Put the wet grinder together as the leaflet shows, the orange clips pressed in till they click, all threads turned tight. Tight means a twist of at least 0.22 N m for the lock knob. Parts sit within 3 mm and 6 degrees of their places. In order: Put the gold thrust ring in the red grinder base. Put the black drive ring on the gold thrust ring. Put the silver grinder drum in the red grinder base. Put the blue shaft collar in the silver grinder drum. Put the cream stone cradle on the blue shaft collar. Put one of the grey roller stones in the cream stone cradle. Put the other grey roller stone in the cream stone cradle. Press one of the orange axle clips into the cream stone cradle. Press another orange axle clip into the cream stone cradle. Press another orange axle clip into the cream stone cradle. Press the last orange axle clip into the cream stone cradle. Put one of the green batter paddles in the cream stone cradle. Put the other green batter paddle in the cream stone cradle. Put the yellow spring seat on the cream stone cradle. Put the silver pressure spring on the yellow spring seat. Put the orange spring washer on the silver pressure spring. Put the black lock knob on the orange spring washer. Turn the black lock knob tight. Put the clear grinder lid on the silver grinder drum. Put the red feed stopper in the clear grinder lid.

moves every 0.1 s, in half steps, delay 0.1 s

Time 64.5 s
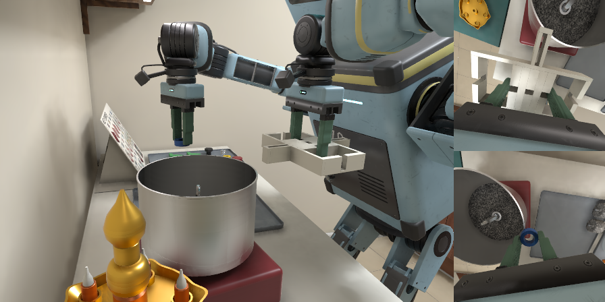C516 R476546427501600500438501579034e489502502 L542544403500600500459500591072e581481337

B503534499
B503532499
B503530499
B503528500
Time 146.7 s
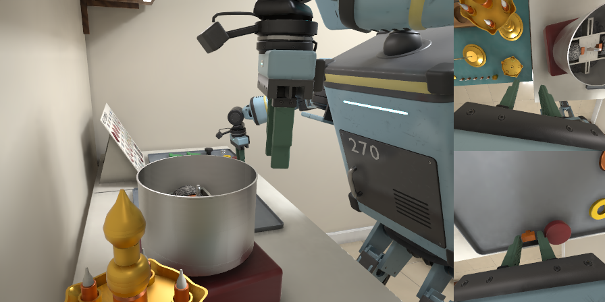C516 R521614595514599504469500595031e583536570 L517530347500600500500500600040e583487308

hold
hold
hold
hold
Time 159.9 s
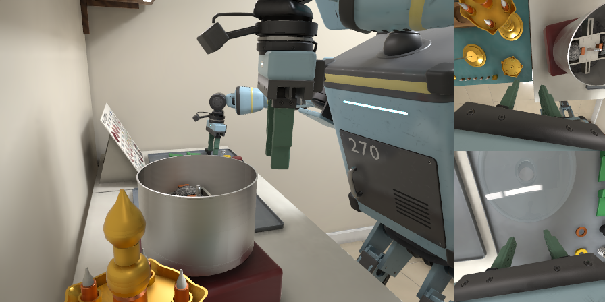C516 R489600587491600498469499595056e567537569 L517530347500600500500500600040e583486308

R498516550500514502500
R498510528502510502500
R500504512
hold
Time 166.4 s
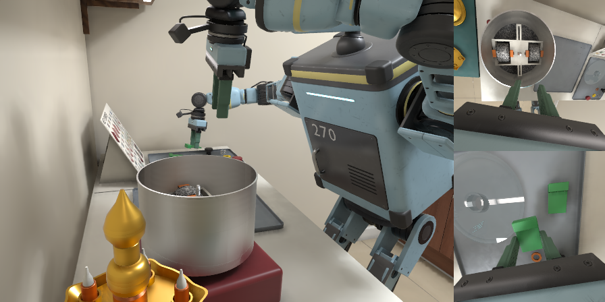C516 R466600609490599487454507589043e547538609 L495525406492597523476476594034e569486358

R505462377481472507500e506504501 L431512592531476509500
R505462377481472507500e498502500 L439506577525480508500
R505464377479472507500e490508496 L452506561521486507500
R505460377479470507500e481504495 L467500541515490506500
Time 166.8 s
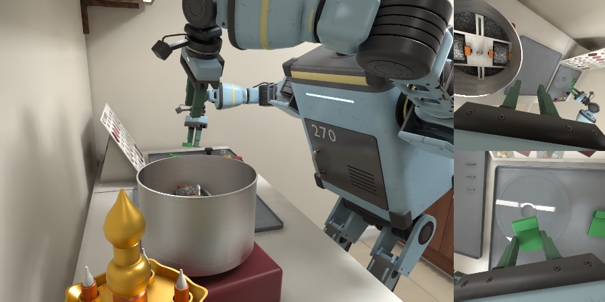C516 R466592582489595471436515575043e549539610 L481527424481590540464456582034e559491365

R507462378481470507500e478496497 L480506523510494504500
R505460377481472507500e470494495 L492502511
R505460377481472507500e460482494
R507462380481472507500e458466495 L500498500500500500500
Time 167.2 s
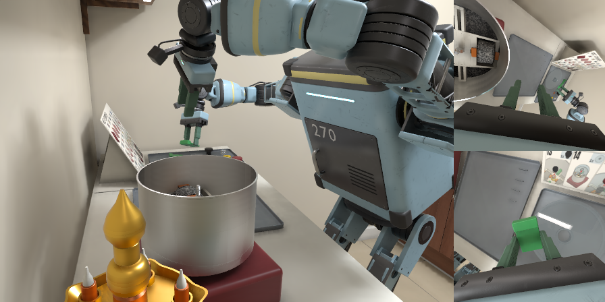C516 R467583556492590456420521557043e544539609 L478528429478587545462450578034e556492368

R507462380481472507500e451470490
R507462380479472507500e444470485 L500502500
R507458382481472507500e440458482
R509460382481472507500
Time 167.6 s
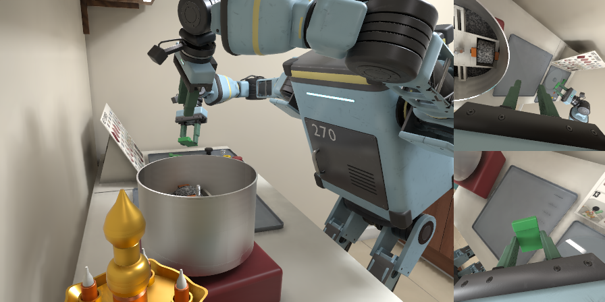C516 R469574526499581442408522532043e530530606 L478528429478587545461450578034e556492368

R507460382481472507500
R506462384481474507500
R506462384481474507500
R506460384481472507500
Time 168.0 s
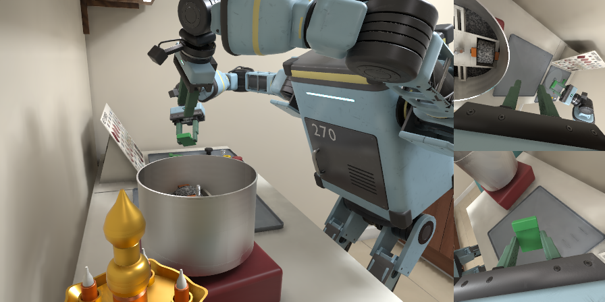C516 R470566504507574433403521512043e518522600 L478528429478587545461450578034e556492368

R506460384481472507500
R506460384481474507500e428460430
R506460384482474509500e434462421
R508462386482474509500e438472419
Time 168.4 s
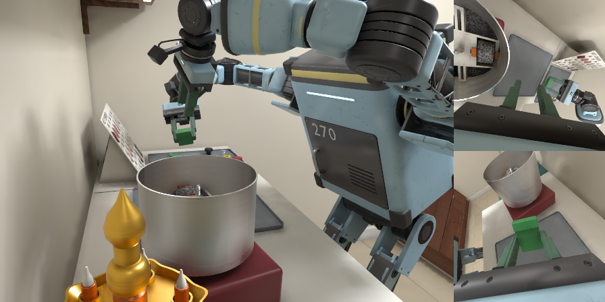C516 R471557478519564426402515488043e502513586 L478528429478587545462450578034e556492368

R508462386481474507500e441484414
R508458388481474507500e447500413 Le500498500
R508464396483474507500e453522414
R506470412485478506500e462536423
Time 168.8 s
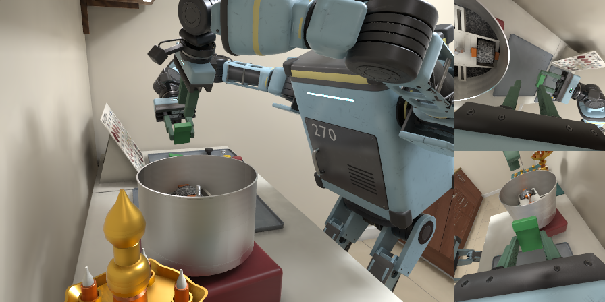C516 R473549453531555423406506466043e489510567 L478528429478587545461450578034e556492368

R505478430489484504500e473534439
R503484454491490503500e484522459
R502488474493494503500
R502496490
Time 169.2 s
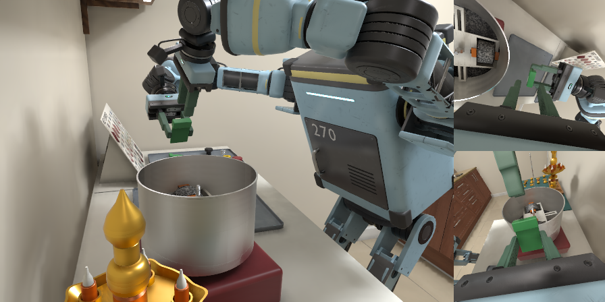C516 R474544439539550423411500455043e482516552 L478528429478587545461450578034e556492368

hold
R500500500
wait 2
L497506504
L495512507498498500500
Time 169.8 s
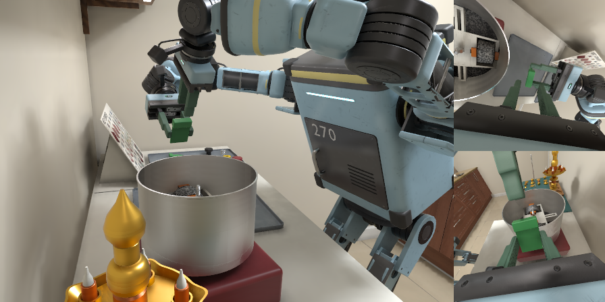C516 R474544438539550422411500455043e482516552 L478528429478587545461450578034e556492368

L492522513496498499500
L491528519496500499500
L491532519
L492530515498500500500
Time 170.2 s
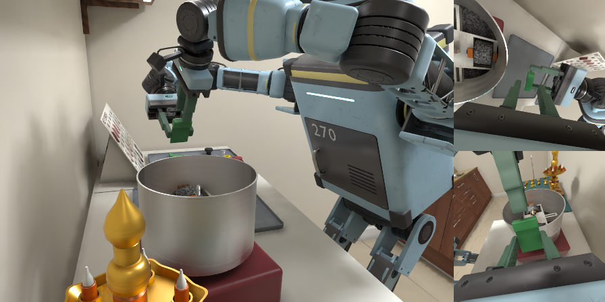C516 R474544438539550423411500455043e482516552 L476533433478588543461452579034e553494370

L492524511
L495516507
L499510506
hold
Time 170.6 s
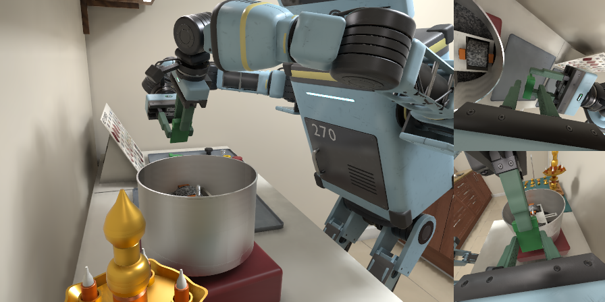C516 R474544438538550422411500455043e482516552 L475538435478588542461453579034e552496372

hold
L498500500500500500466
hold
L500500500
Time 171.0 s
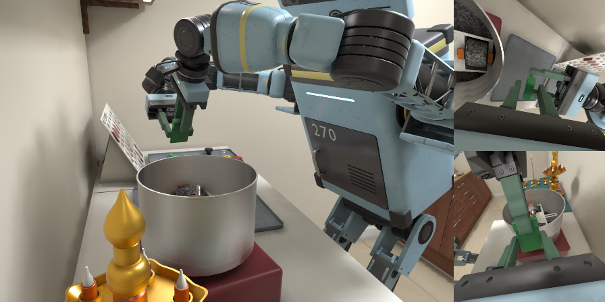C516 R474544438538550422411500455043e482516552 L475538435478588542461453579027e552496372

hold
hold
hold
R500500500500500500515
hold
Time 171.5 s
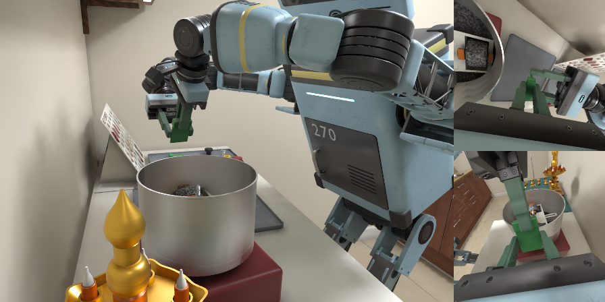C516 R474544438538550422411500455043e482516552 L475538435478588542461453579015e552496372

hold
hold
R497498504 L501496496
R494492511 L503488492
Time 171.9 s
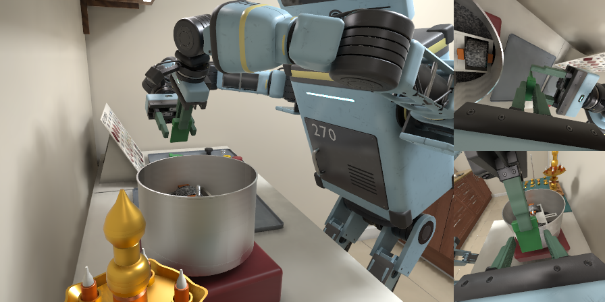C516 R474544438539550422411500455058e482516552 L475538435478588542461453579015e552496372

R487486528 L506476485
R478480547502502498500 L509464471498500498500
R475488569507508497500 L506468446495502493500e515482492
R476508587511518496500 L499488417490502488500
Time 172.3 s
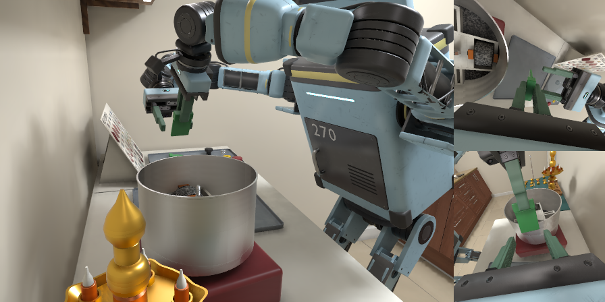C516 R470540449537551423409502458058e484515560 L476532428480589541460455580015e554493370

R478528602513524494500e540498583 L492506399486504486500
R479538610517528493500e549502589 L487516391482504483500
R480542612520528491500e552506581 L487520389480504483500
R480544614520528491500e555510575 L486522386480504483500
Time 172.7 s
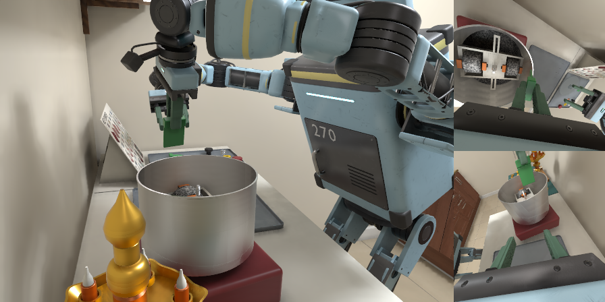C516 R466547469525558423403510476058e492516574 L474534407491594532458467585015e553494371

R480542612517530493500e558508570 L487536403484502485500
R482548615520530491500 L493572432490502488500
R480542614519530493500 L494578461493502495500
R480544614519530493500 L499574484
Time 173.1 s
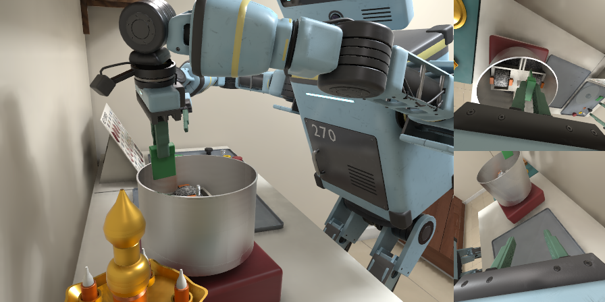C516 R461558498510569428402518504058e508520593 L472546388501597522457480588015e548501375

R482544615520530491500 L501556496498500500500
R482544615520528491500 L500536502
R480544614519528493500 L500520502
R480544616519530493500 L498508500
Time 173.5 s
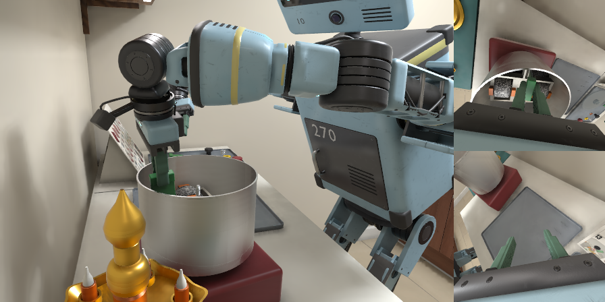C516 R458566520501577437406522525058e518522600 L472555388501598522457481588015e548505373

R482544617519530493500
R482544617519530493500
R482544617519530493500
R482544617517530493500e525508510
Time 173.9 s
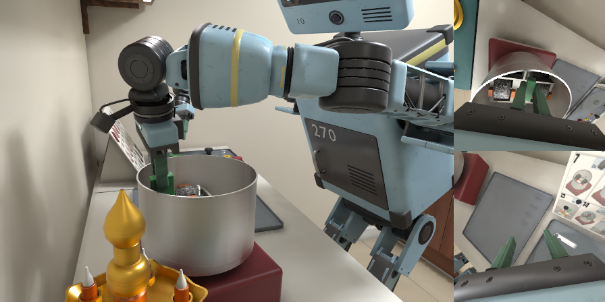C516 R454576546492586449416521549058e528524605 L472556388501598522457481588015e548506373

R482544617519530493500e519510507 Le502494502
R482544617520530491500
R482542617519530493500
R485546619520530491500 L502506500
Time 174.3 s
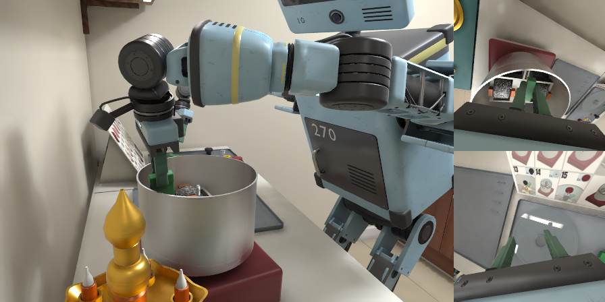C516 R451585573488592464431518570058e532525607 L472555388501598521457481588015e548504373

R483540619519530493500
R484542617519530493500
R484542617519530493500
R484540613519530493500
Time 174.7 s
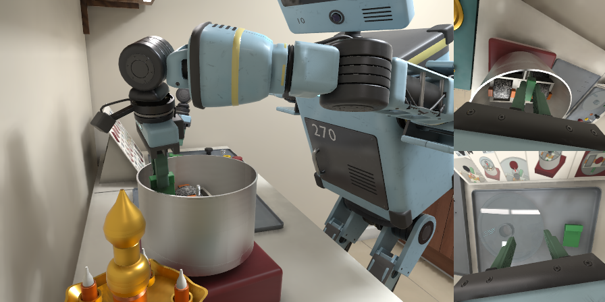C516 R447596602487598482453510588058e529524605 L472556388501598522457481588015e548505373

R486536601517526495500
R489530583515522496500
R493520560513516496500
R494512538509510497500
